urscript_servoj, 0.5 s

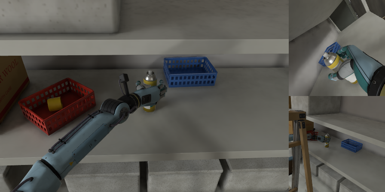R joints 23 94 -97 106 79 16 96, 226 -775 134, -8 -98 -18, -100 8 2, 75, tips 15 1 124, 21 92 126, 4 92 125, -13 93 122, -27 94 107. Torso joints 851. Camera 293 -22 617, -5 -81 -59, -100 5 1
servoj([0.3994, 1.6360, -1.6850, 1.8490, 1.3746, 0.2726, 1.6739])
rq_move(55)
set_thumb([0.015, 0.001, 0.124])
set_index([0.021, 0.092, 0.126])
set_middle([0.004, 0.092, 0.125])
set_ring([-0.013, 0.093, 0.122])
set_little([-0.027, 0.094, 0.107])
set_torso([0.851])

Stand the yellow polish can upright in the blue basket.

servoj([0.4002, 1.6340, -1.6838, 1.8483, 1.3771, 0.2704, 1.6695])
rq_move(105)
set_thumb([0.015, 0.012, 0.124])
set_index([0.021, 0.082, 0.126])
set_middle([0.004, 0.080, 0.125])
set_ring([-0.013, 0.083, 0.122])
set_little([-0.027, 0.084, 0.109])
